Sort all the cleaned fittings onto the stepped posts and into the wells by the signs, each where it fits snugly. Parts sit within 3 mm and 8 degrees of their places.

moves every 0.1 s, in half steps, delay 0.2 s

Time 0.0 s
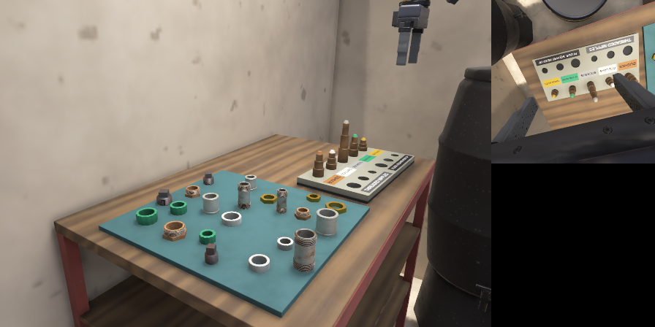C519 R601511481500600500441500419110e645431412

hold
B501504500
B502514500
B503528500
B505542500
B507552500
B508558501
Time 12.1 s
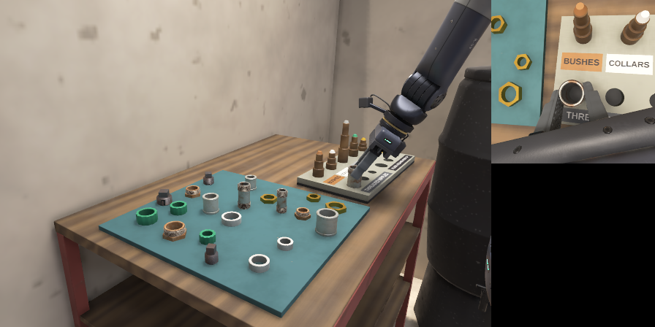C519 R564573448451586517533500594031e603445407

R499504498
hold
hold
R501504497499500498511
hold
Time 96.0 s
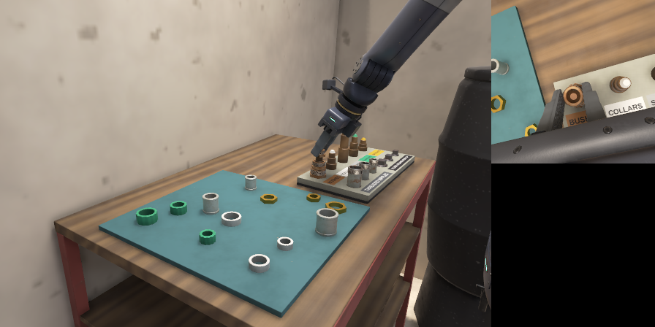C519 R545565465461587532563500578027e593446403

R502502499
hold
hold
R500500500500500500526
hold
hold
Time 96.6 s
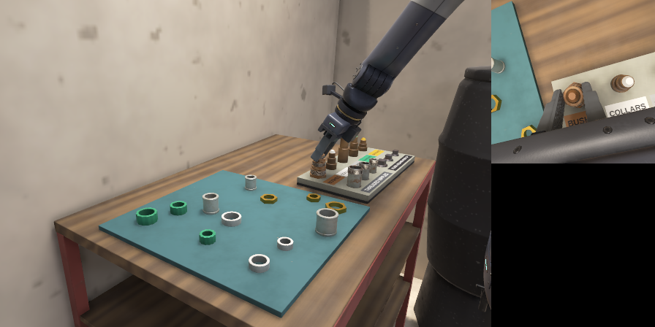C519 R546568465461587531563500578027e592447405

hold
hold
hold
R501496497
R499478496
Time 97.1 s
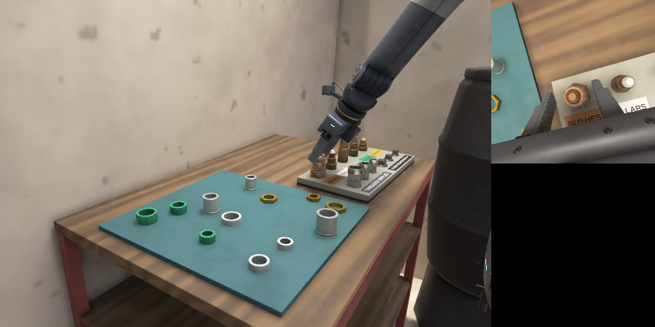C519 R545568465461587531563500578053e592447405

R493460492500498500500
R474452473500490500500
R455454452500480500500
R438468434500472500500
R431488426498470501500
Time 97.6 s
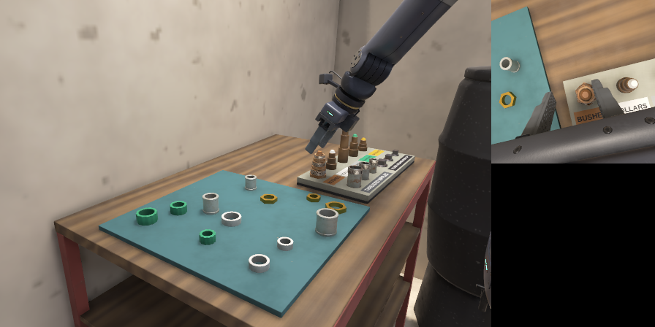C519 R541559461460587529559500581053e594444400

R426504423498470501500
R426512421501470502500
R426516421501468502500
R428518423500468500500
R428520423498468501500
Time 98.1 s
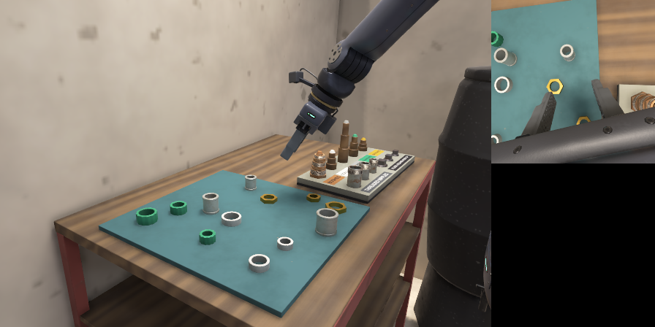C519 R522559441453587517534500594053e587442393

R428522423498470501500
R430524422500470500500
R431526426501470502500
R438530432499472503500
R446536440498476501500
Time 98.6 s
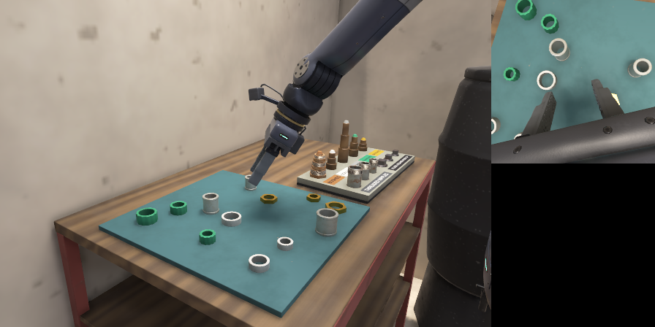C519 R502565419451587503505500600053e575447389

R466536461500484500500
R483534480501492502500
R496520495
hold
hold
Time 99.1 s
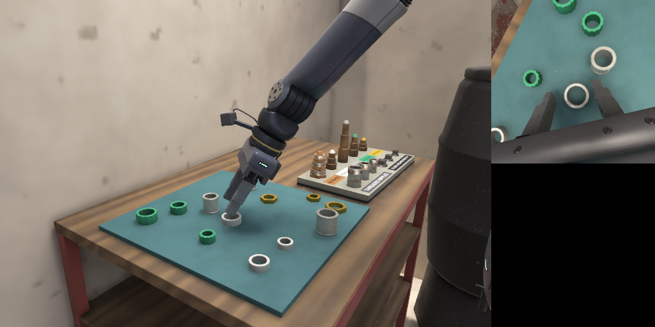C519 R491575408450587495490500599053e564455388

hold
R502498499
R502506499
R502520499
R503528501
R503526501
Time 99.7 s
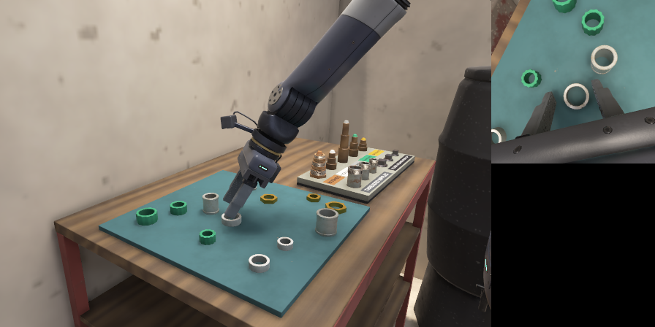C519 R491576408450586495490500599053e563456388

R502518499
R502508499
hold
hold
hold
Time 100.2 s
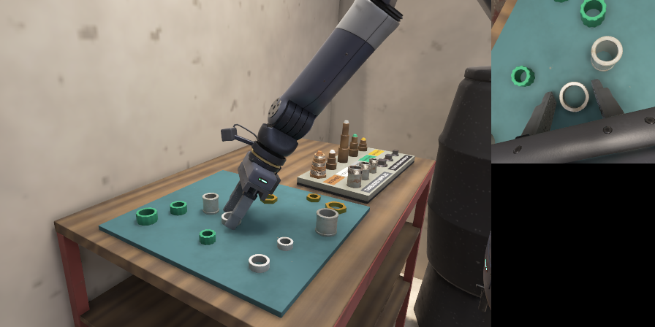C519 R491582408450586495490500599053e560459390

hold
R502498499500500500460
R502498499500500500460
R502498499500500500460
R503498501500500500460
R503498501500500500490
R502498499500500500490
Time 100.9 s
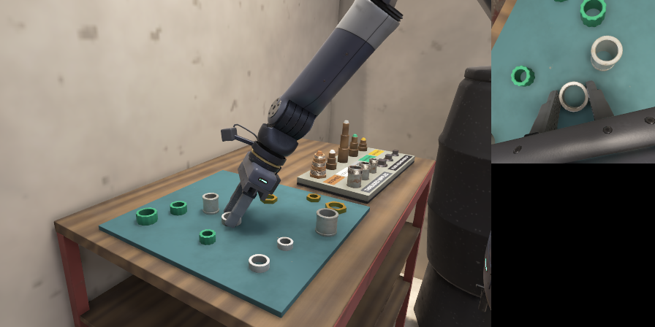C519 R491581408450587495490500599038e560459390

R502494499500500500490
R503480503
R509464510500502500500
R526452527500508500500
R544446544500514500500
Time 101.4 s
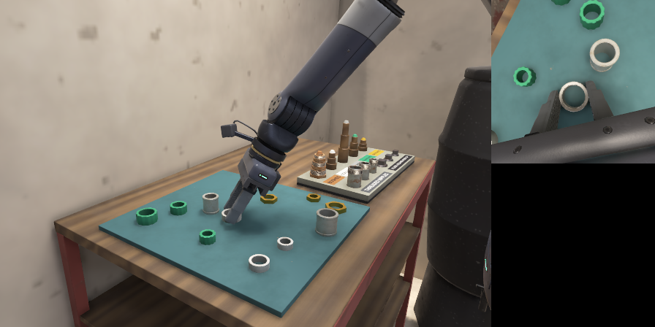C519 R491579409450587495490500599038e561458389

R558454561500520500500
R565464569500522500500
R568472572500522500500
R569476574500524500500
R569480574500524500500
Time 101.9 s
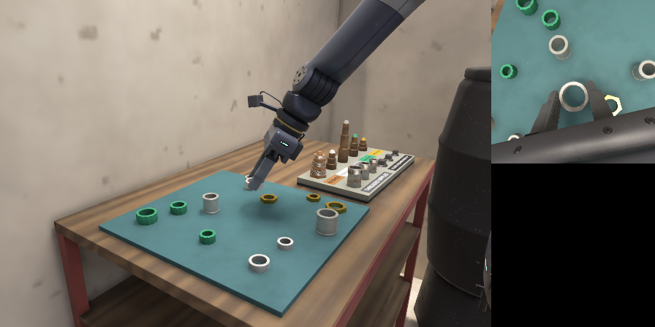C519 R505567424450586503506500600038e573449391

R571480576500524500500
R568480572502524499500
R570482572502524499500
R571482574500524500500
R571482576500524500500
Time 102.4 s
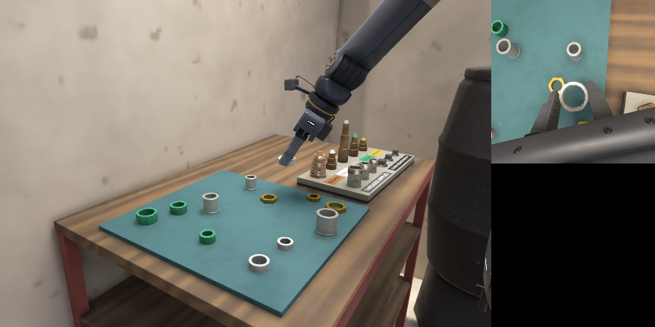C519 R524562444452586514528500596038e585445396

R571482574500524500500
R568484572499524498500
R569486574501524497500
R571492574502524499500
R565504569500522500500
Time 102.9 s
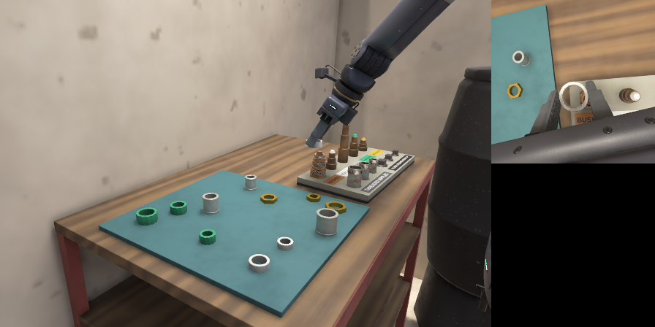C519 R543557464456587524549501587038e595443400

R558518561500520500500
R535528537502514499500
R515530514
R505518503
R502506499500500500500
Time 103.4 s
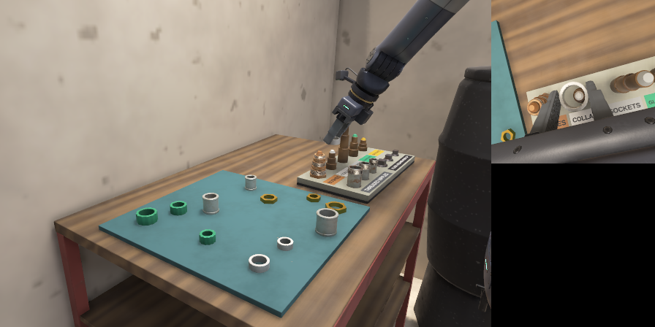C519 R557562479461587532563500578038e600447409

hold
hold
R502500499
R502504499
R500520500
R499534498
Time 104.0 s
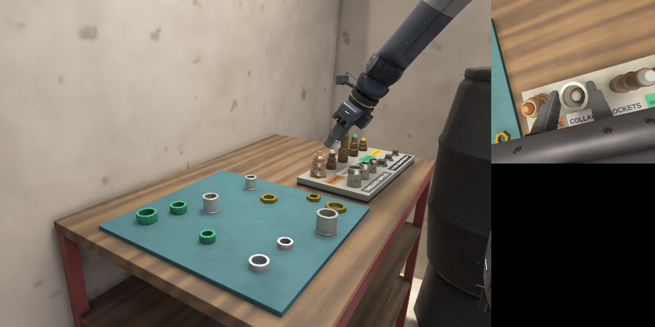C519 R557563480461587532563500578038e600448410

R500542500
R502544499
R502536499
R501526497
R501522497
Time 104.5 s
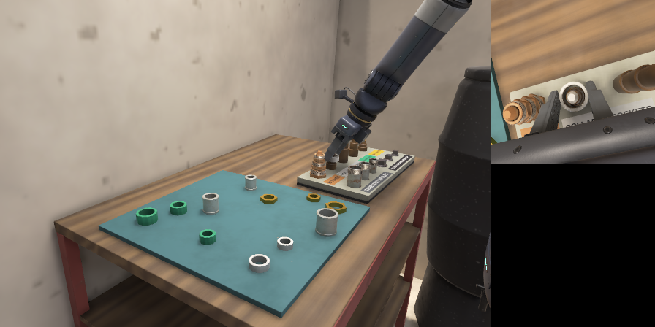C519 R557573480461587532563500578038e598453415

R502520499
R502514499
hold
hold
R499502498500500500510
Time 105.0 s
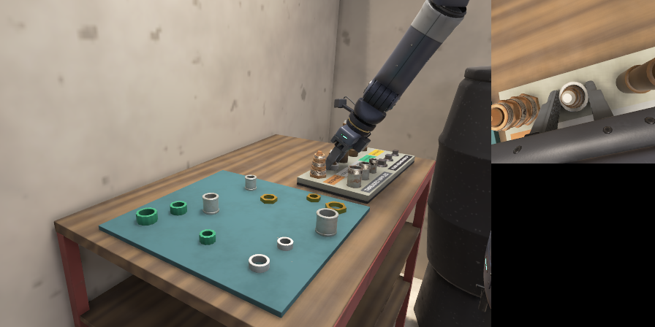C519 R557578480461586532563500578038e596456418

hold
hold
hold
R502494499
R500476500
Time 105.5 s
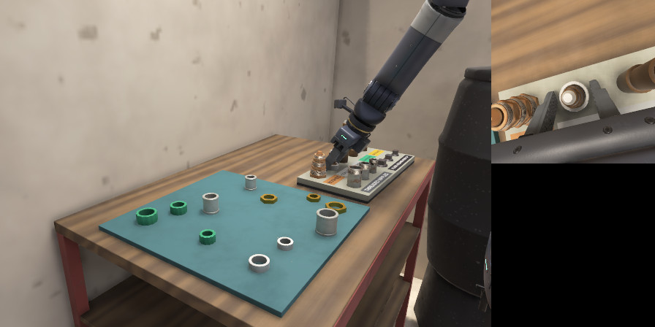C519 R557578480461586532563500578048e596456419

R499454496
R494428487500496500500
R487414475500492500500
R478416452500486500500
R467428431500478500500
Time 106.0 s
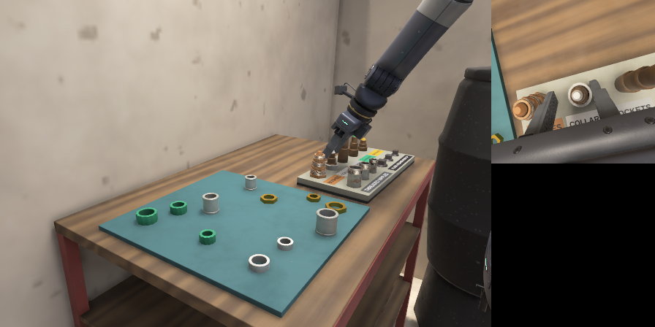C519 R556567478460586531562500579048e598451413

R457448413500472500500
R454468406498470501500
R453484402498470501500
R450494399500468500500
R450504399500468500500
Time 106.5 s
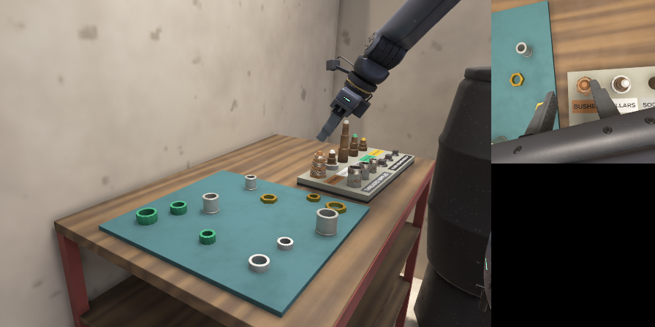C519 R545552457455587521542500591048e600439396

R450510401498468501500
R453514402499468503500
R452518400499468503500
R453520402500470500500
R452522400500470500500
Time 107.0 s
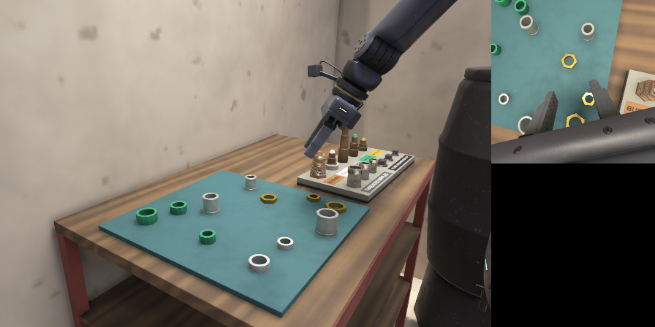C519 R532554429450586507513500599048e596437387

R455522401498470501500
R455522401498468501500
R455522403500468500500
R455522403500470500500
R456522405498470501500
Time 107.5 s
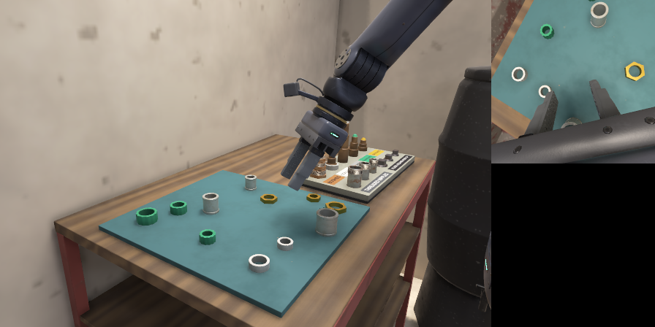C519 R518561402451587492484500599048e586438381

R457524407498470501500
R458532411499472503500
R463538420499474503500
R476538447500482500500
R489534474500492500500
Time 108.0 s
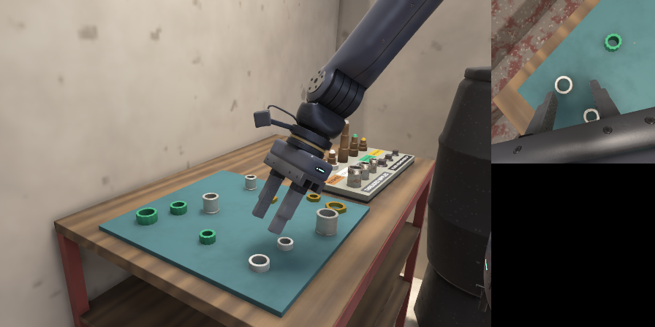C519 R506569376455587479457500591048e573444375

R497518492
R502506499
hold
hold
hold
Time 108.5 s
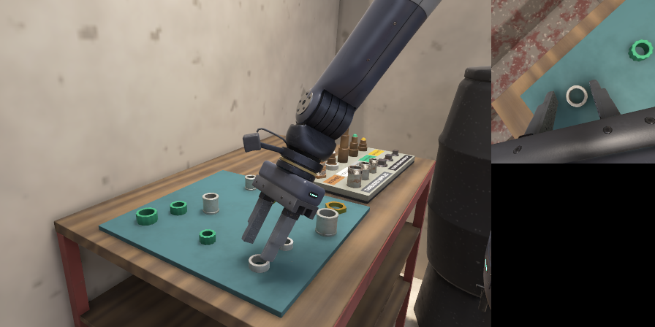C519 R504575370456587476452500588048e566448373

hold
R503498501
hold
R503498501
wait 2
R503512501
R501526502
R501530502
R502524499
R504514499
